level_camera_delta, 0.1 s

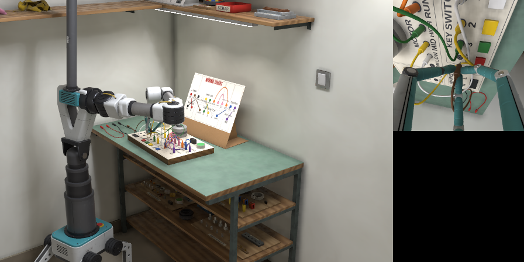R -264 1025 2838, -11 88 47, -99 -4 -17, 7, tips 0 -12 199, 6 7 198, -7 5 198. Base. Camera 1935, 0 34 94, 100 0 0

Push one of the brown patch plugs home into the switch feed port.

R499502500500500500493t500510497i490490495m509494496 B500500500
